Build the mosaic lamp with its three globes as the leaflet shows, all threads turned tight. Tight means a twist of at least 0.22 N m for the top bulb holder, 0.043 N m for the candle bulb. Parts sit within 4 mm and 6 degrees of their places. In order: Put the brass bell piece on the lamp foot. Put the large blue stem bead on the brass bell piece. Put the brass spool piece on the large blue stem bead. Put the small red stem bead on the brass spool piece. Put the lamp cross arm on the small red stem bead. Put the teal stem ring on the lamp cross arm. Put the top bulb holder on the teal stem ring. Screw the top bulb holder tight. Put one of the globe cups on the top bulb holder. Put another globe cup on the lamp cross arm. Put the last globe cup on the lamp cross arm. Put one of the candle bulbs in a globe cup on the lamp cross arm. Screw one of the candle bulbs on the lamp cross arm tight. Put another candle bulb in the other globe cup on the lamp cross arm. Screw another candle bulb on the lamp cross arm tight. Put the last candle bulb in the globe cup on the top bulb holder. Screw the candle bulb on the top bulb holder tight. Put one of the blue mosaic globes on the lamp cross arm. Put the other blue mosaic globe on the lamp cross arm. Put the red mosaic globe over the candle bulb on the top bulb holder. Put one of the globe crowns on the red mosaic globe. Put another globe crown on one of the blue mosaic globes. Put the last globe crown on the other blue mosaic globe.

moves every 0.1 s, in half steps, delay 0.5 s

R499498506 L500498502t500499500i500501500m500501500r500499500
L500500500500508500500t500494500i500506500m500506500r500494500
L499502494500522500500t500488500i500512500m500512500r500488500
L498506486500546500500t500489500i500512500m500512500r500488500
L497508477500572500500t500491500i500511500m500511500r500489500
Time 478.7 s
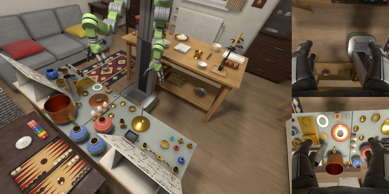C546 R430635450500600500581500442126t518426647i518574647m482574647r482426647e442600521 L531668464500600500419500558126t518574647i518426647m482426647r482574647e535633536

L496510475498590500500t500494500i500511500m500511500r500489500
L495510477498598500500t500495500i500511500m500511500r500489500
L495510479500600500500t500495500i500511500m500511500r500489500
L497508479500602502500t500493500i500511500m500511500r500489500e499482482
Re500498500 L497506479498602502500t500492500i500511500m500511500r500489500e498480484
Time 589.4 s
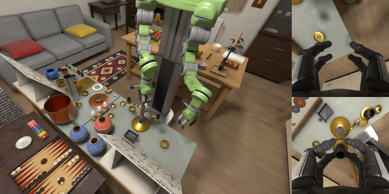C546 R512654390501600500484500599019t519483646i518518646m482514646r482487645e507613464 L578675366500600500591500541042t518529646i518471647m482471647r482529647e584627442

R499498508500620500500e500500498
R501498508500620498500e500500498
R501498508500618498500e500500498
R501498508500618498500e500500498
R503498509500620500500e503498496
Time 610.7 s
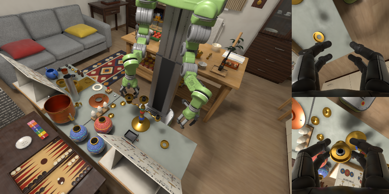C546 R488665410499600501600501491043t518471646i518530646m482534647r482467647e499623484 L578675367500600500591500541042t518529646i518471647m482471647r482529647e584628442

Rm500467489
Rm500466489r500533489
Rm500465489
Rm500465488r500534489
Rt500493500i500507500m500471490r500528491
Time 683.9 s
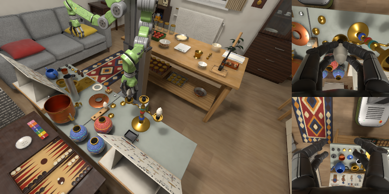C546 R351650579500600500587500451065t518460646i518540646m482540646r482460646e423607561 L487658406500600501579500438008t519512645i518488645m482487645r482513645e501609481

L501500504500618500500t499488495i502516493m502517492r502479490
L501500504500618500500i502516493m502517492r502479490e501496504
L501502504498616500500i502516493m502517492r502479490
L501500504498604500500i502516493m502517492r502479490
L501500504500586500500t499490495i502515493m502516493r502481491e500500500
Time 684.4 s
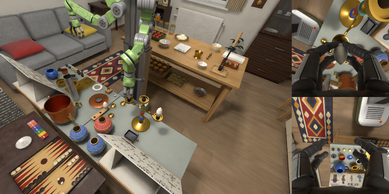C546 R351650579500600500587500451065t518460646i518540646m482540646r482460646e423607561 L488658406500600500484500401008t519512645i518488645m482487645r482513645e501605482

L501502504500556500500t499495498i501507497m501507497r501491497
L501500504500526500500t500501500i500500501m500499500r500500501
Li500499500r500501500
Lt500501500i500499500m500499500r500501500
Lt500502500i500498500m500498500r500502500
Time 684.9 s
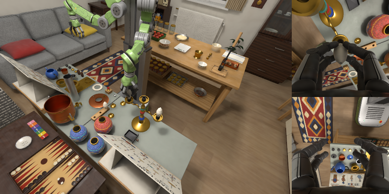C546 R350650579500600500587500451065t518460646i518540646m482540646r482460646e423607561 L488658406500600499406499466008t519512645i518488645m482487645r482513645e502603482

Lt499504500i500496500m500496500r500504500
L499500504500478500500t499509500i500491500m500491501r500508500
L500500502500450500500t499510500i500490500r500509500
L500498502500420500500t499508501m500495501r500505501
L502498500500400500500t500502501i500498501
L500498500500388500500t500499501
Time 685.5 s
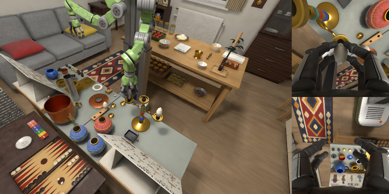C546 R350650579500600500587500451065t518460646i518540646m482540646r482460646e423607561 L488658406500600499403499478013t519514646i518486646m482485645r482516646e502603482

L502500500500386500500r500499500
L500498502502386500500
L502500502502386500500
L502498502500386500500
L502500502500386500500
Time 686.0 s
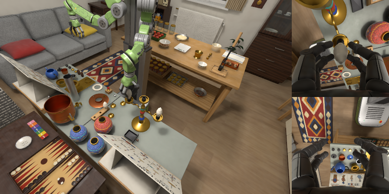C546 R350650579500600500587500451065t518460646i518540646m482540646r482460646e423607561 L487658406500600499426499432034t518526646i518475646m482477646r482524647e502605482

L502498500500386500500
L500498502500386500500
L502498502500386500500
L502500502500388502500
L502498500500388502500
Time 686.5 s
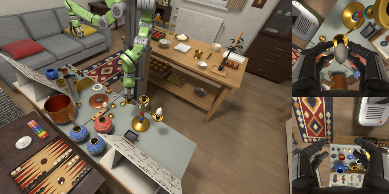C546 R350650579500600500587500451065t518460646i518540646m482540646r482460646e423607561 L487658406501600500520500402032t518524647i518476647m482477646r482524647e501610481

L502498502502386500500
L500498502502386500500
L500500502500386500500e500510500
L502500502500386500500
L502498502500386502500e502504498
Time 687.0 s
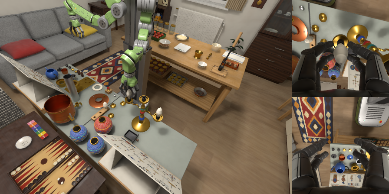C546 R350650579500600500587500451065t518460646i518540646m482540646r482460646e423607561 L487658406500600500594500467032t518524647i518476647m482477646r482524647e501615480

L502498500500386502500e502502500
L502498502500388500500
L502498502500386500500e500502500
L500498502500388500500
L500498502500398500500
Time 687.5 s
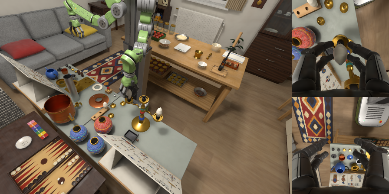C546 R350650579500600500587500451065t518460646i518540646m482540646r482460646e423607561 L487658406500600500577500564032t518524647i518476647m482477646r482524647e501619479

L502500502500416500500t500498500i500502500m500501500r500498500
L502500502500448502500t500494500i500505500m500504500r500495500
L502498500500482502500i500505500r500495500
L502498502500500500500t500494500i500505500m500504500r500495500
L502498502t500495500i500505500m500504500r500494500
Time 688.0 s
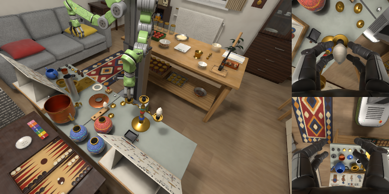C546 R350650579500600500587500451065t518460646i518540646m482540646r482460646e423607561 L487658406499600499486500599032t518524647i518476647m482477646r482524647e501620478

Li500504500m500504500
L500500502500502500500i500501500m500504501
Lt500496498i500506498m500504499r500495498
L502500502500522500500t500493497i500511496m500509497r500490496
L502500502500550500500i500510496m500508496r500492496
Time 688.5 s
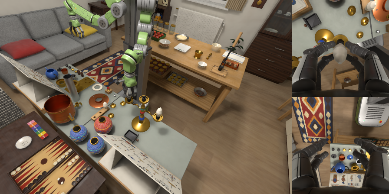C546 R350650579500600500587500451065t518460646i518540646m482540646r482460646e423607561 L487658406499600499449500586019t518517647i518482647m482481646r482518647e501621478

L502498502500580500500t500495498i500508497m500507497r500493497
L502498502500602500500i500508497m500507497r500493497
L502498502498614500500t500495498i500509497m500508497r500491497
L502498502498618500500t500493498i500511496m500510496r500489496
L502498502500618500500
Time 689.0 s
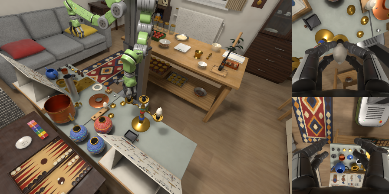C546 R350650579500600500587500451065t518460646i518540646m482540646r482460646e423607561 L487658406499600499454500589013t518513646i518485647m482484647r482514646e501621478

L502498502500618500500t500494498r500490496
L502498502500618500500t500496498i500509496m500508497r500492497
L500498502500618500500t499497499i500507498m500506498r500494498
L500498502500618500500t499498499i500506498m500505498r500495498
L500498502498618500500
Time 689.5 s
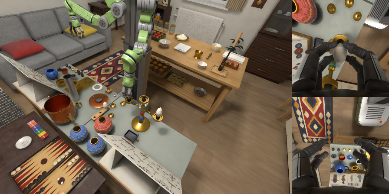C546 R350650579500600500587500451065t518460646i518540646m482540646r482460646e423607561 L488658406499600500550501587011t519512646i518485646m482484646r482513646e501617479

L502498502498618500500i500505498r500495498
L500498502500618500500i500506498r500494498
L500498500500618500500t500496498i500507497m500506497r500493497
L500498502500618500500m500507497r500492497
L500498502498618500500t500495498i500508497m500507497r500491497
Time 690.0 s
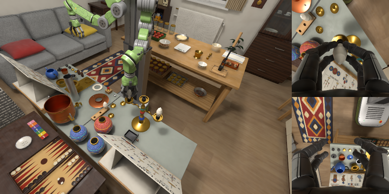C546 R351650579500600500587500451065t518460646i518540646m482540646r482460646e423607561 L488658406499600501600501498011t519513646i518486646m482484646r482514646e501613480

L500498502498618500500t499493498i500511496m500510497r500489496
L500498502498618500500t499492497i500512495m500512496r500487495
L500498502500618500500m500511496
L500498502500618500500t500494497i500510496m500509496r500490496
L500498502500618500500t499495498i500509497m500507497r500492497
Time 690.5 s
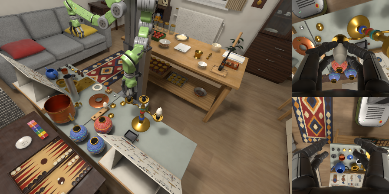C546 R351650579500600500587500451065t518460646i518540646m482540646r482460646e423607561 L488658406500600501556500417011t519513646i518486646m482485645r482514646e501609480

L499498504500606500500t499496498i500508497
L499498504500586500500m500506498r500493498
L499498504500556502500t500498499i500503499m500503499r500497499
L499498504500526502500t501500500i500500499m500501500r500501500
Lt500501500i500499500m500499500
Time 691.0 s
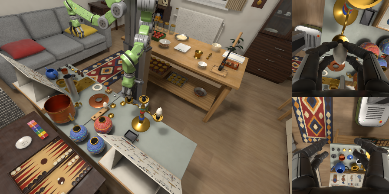C546 R351650579500600500587500451065t518460646i518540646m482540646r482460646e423607561 L487659406501600500455500411010t519512646i518486646m482485645r482513646e501605481

Lt500502500i500499500m500498500r500502500
Lt499503500i500498500m500498500r500502500
L502498502t500504500i500496500m500496500r500504500
L502498502500478500500t499509500i500492500m500491500r500507500
L502498502500448500500i500492500
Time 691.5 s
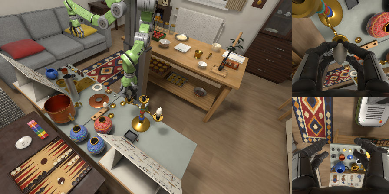C546 R351650579500600500587500451065t518460646i518540646m482540646r482460646e423607561 L487659406500600499410500457012t519513646i518485646m482484646r482514646e502603482

L502498502500418500500i500496500m500496500r500505500
L502500502500398500500t500501501m500501501
L502500502500386500500m500502501
L502500502500384500500
L502498502500384500500
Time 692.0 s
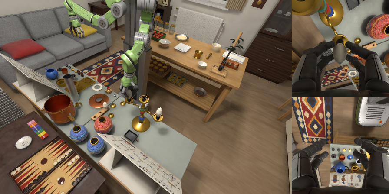C546 R350650579500600500587500451065t518460646i518540646m482540646r482460646e423607561 L487658406500600499418500443029t518522646i518477646m482476646r482521646e502603482

L502498502502384500500
L502498500502384500500
L502500500500384500500
L502500502500384500500
L502500502500384500500
